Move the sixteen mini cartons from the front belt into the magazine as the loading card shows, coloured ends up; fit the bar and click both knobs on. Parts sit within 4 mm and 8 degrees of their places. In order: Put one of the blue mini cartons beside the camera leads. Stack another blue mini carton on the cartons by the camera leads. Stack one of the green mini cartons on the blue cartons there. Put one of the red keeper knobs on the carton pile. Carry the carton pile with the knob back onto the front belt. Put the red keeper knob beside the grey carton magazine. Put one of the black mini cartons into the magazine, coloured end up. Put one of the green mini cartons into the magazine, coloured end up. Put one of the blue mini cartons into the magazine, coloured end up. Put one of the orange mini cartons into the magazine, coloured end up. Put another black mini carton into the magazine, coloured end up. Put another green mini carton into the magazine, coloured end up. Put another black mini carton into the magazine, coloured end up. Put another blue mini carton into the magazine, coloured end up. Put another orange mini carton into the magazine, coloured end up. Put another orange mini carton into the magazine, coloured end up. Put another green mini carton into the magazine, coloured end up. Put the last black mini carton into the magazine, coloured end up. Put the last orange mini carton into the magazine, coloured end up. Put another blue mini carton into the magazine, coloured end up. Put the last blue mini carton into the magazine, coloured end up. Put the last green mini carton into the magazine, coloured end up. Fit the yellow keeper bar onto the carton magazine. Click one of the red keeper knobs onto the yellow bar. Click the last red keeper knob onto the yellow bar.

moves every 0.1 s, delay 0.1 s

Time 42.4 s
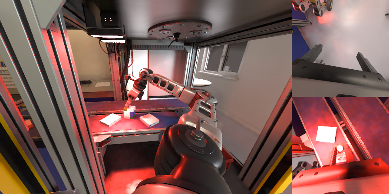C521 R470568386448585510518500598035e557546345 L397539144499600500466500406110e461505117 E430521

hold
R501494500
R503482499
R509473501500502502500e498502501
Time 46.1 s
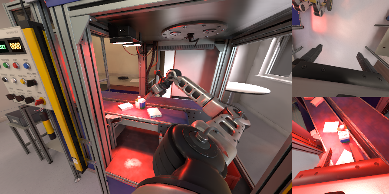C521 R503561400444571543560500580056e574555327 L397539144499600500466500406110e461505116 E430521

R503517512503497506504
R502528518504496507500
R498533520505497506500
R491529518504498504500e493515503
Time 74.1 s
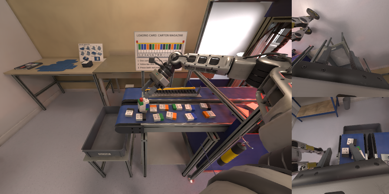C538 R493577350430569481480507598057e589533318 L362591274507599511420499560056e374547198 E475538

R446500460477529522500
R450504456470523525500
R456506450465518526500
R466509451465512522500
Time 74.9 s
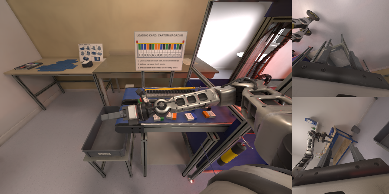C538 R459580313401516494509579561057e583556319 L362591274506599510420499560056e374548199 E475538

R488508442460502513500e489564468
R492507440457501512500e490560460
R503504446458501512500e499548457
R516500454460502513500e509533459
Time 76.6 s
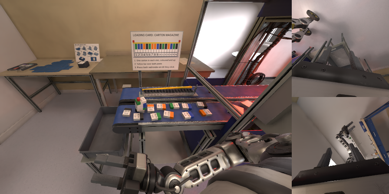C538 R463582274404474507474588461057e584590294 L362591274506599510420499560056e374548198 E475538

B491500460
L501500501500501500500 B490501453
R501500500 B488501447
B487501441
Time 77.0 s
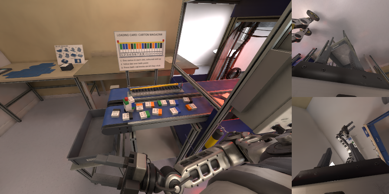C538 R463582274404474507474588461057e583590295 L362591274506599510420499560056e374548197 E475538

B486500436
L500499501 B486501431
B485501427
B484501423
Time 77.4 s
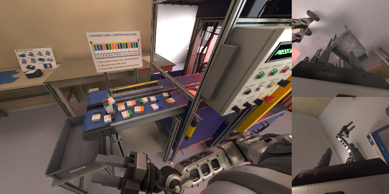C538 R464582274404474507474588461057e583590296 L362591274506599510420499560056e374548196 E475538

R500500500 B483501420
L501500500 B482502418
B481502416
B481501415
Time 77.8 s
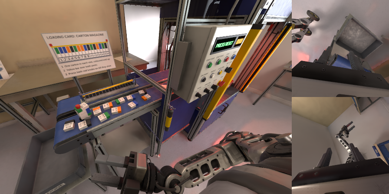C538 R464582274404474507474588461057e582590296 L362591274506599510420499560056e374548196 E475538

B482501414
B482501415
B482502416
B482502418
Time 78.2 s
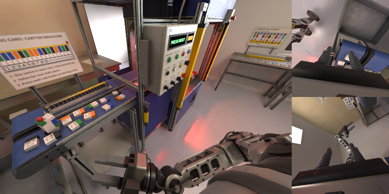C538 R464582274404474507474588461057e582590296 L362591274506599510420499560056e374548196 E475538

B483501420
B484501423
B485501427
B485501431
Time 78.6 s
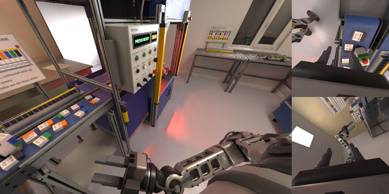C538 R464582274404474507474588461057e583590296 L362591274506599510420499560056e374548196 E475538

B486501436
B487501441
B489500447
L499500499 B490500454
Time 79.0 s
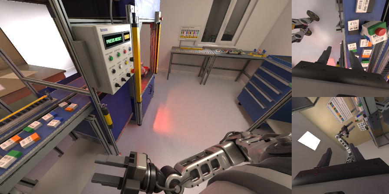C538 R464582274404474507474588461057e583590295 L362591274506599510420499560056e374548197 E475538

B492500461
B493501468
B495500474
R499500500 B496500482
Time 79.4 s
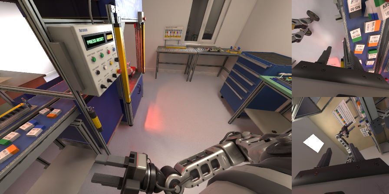C538 R464582274404474507474588461057e584590294 L362591274506599510420499560056e374548198 E475538

L500500499 B498500490
B501500498
B508500505
B518500513
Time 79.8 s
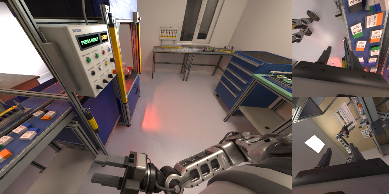C538 R463582274404474507474588461057e585590293 L362591274506599510420499560056e374548199 E475538

B530501520
B541501527
L499501500500499500500 B549501533
R499500500 L499501500 B556502538
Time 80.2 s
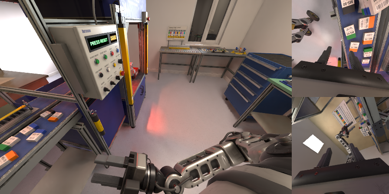C538 R463582274404474507474588461057e587590289 L362591274506599510420499560056e375548198 E475538

B562502541
B566503544
B568503546
B568503546
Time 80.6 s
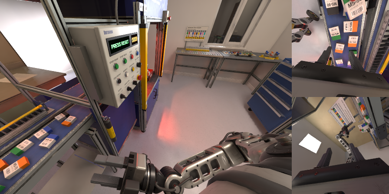C538 R463582274404474507474588461057e588591288 L362591273506599510420499560056e375547197 E475538

B566503545
B562503542
B557502539
B550501534
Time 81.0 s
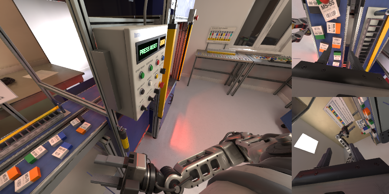C538 R463582274404474507474588461057e587590288 L362591273506599510420499560056e375547197 E475538

B541501528
B531501521
B520500514
R501500499 L501499500 B510500506
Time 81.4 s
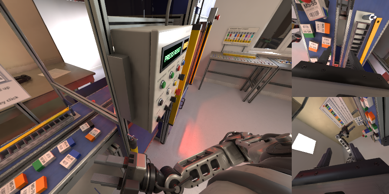C538 R463582274404474507474588461057e586590291 L362591273506599510420499560056e375547198 E475538

L501499500
hold
hold
hold
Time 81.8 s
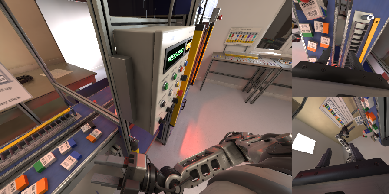C538 R463582274404474507474588461057e585590293 L362591274506599510420499560056e374548199 E475538

hold
E505500
E523500
E553500
E588500
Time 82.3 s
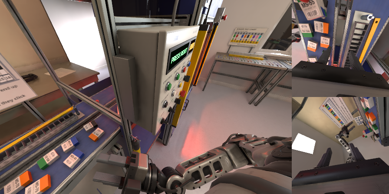C538 R466582276404474512472588462057e588590288 L364591280506599510423499563056e373548204 E478538

E617500
E637500
E643500
E637500
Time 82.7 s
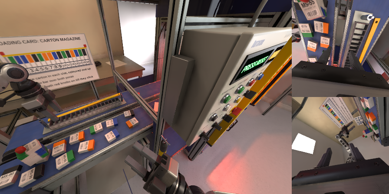C538 R491582286421474555457588480057e605590240 L403591337510599506461499592056e375548267 E506538

E617500
E585500
E549500
hold
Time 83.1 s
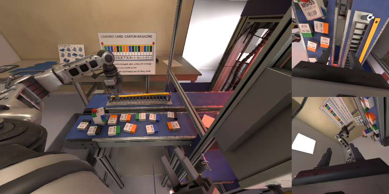C538 R517582283455474586453588502057e597590190 L463591370512599500508499600056e406548319 E533538

hold
hold
hold
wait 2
L492496493502493500500
